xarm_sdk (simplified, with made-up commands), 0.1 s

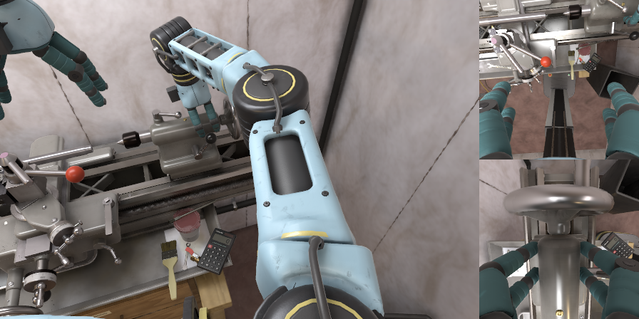R 632 -217 1106, 2 -18 -98, -99 -10 0, 44, tips 19 -30 130, 19 30 131, -19 30 131, -19 -30 131. L 455 3 1350, 0 0 -100, 0 -100 0, 112, tips 19 66 131, 19 -66 131, -19 -66 131, -19 66 131. Camera 48 -187 1623, 65 -12 -75, -20 -98 -1
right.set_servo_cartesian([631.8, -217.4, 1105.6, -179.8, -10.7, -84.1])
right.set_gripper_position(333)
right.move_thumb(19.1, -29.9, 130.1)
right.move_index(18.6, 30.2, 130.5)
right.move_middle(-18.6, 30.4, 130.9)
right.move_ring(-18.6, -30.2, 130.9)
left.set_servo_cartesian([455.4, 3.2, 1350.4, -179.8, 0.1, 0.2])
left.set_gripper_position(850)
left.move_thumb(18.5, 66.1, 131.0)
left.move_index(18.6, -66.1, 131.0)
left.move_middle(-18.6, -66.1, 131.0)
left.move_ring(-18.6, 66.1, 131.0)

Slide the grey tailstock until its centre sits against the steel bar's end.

right.set_servo_cartesian([625.5, -172.5, 1104.7, -180.0, -9.8, -83.9])
right.set_gripper_position(221)
right.move_thumb(18.6, -6.3, 122.8)
right.move_index(18.6, -4.6, 117.0)
right.move_middle(-18.6, -5.2, 117.1)
right.move_ring(-18.6, 5.0, 117.2)
left.set_servo_cartesian([455.7, 3.0, 1350.2, -179.9, 0.1, 0.1])
